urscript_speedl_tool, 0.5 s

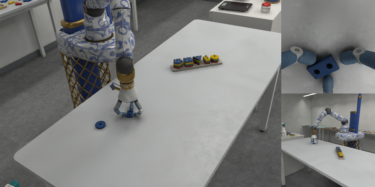R -108 834 1042, 0 100 0, 93 0 38, 41, tips 0 -29 132, 25 14 132, -24 14 132. Base. Camera 833, -4 57 82, 100 7 0

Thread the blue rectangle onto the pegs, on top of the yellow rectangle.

speedl(in_tool([0.000, 0.000, 0.000, 0.00, 0.00, 0.00]), a=5)
rq_move(207)
set_thumb([0.000, 0.010, 0.002])
set_index([-0.011, -0.005, -0.001])
set_middle([0.012, -0.006, 0.000])
set_base([0.000, 0.000, 0.000])
